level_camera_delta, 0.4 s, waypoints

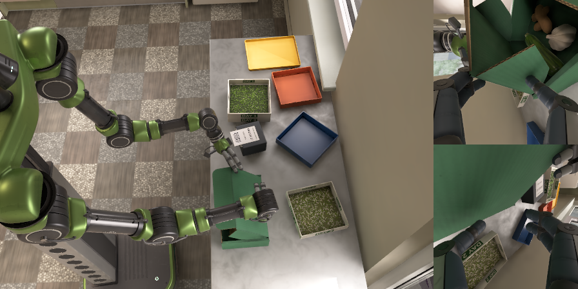R 94 1457 596, -3 71 70, -4 -70 71, 64, tips 0 -41 145, 12 40 146, -12 40 147. L 11 1465 714, 51 26 -82, -4 96 27, 64, tips 0 41 146, 12 -40 147, -12 -40 146. Base. Camera 1634, -4 87 49, 100 5 0

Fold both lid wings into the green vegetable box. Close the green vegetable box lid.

R491514511499499500501t500500500i500500500m500500500 L495487511500500500497t500499500i500504499m500500500 B500500500
